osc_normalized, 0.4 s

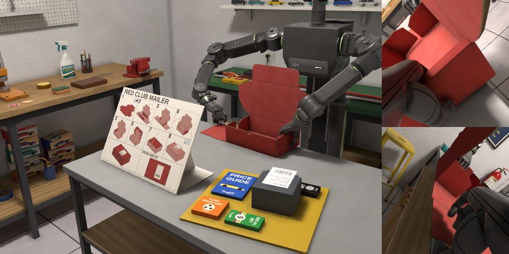R 452 -258 6, 7 33 -94, 20 92 34, 25, tips 13 14 90, 13 66 91, 5 37 63, -8 34 55, -18 33 50. L 521 139 24, 0 6 -100, 3 100 6, 3, tips 13 -37 101, 14 -52 104, 4 -53 103, -11 -53 102, -24 -53 92. Base. Camera 1793 797 645, -68 -64 -36, -67 74 -4

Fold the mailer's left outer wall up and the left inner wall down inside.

[0.004, 0.108, -0.042, 0.005, 0.000, 0.000, 0.38, 0.000, 0.000, 0.000, 0.000, 0.000, 0.000, 0.000, 0.000, 0.000, 0.000, 0.000, 0.000, 0.000, 0.000, 0.000, 0.000, 0.000, 0.000, 0.000, 0.000, 0.000, 1.00, 0.000, 0.000, 0.000, 0.000, 0.000, 0.000, 0.000, 0.000, 0.000, 0.000, 0.000, 0.000, 0.000, 0.000, 0.000, 0.000, 0.000, 0.000]
